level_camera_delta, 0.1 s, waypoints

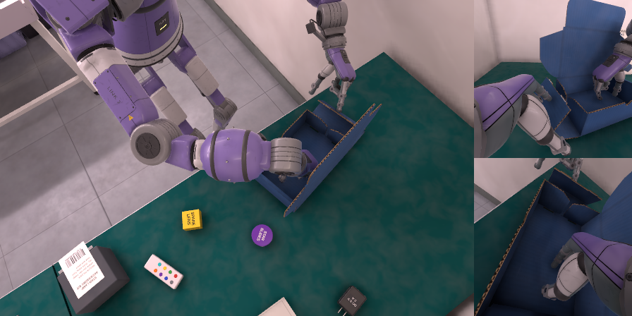R 66 805 274, -25 95 -17, 80 30 52, 22, tips 15 21 125, 15 72 125, 6 43 74, -10 40 66. L 179 761 487, -38 77 -51, -66 15 73, 59, tips 15 3 125, 15 -98 126, 6 -44 70, -10 -41 62. Base. Camera 830, -10 92 38, 99 10 0

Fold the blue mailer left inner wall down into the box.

R500510500499500502514t500499500i497528498m500500500r500500500 L510508505504507510499i500503501m500500501r500501501 B500500500
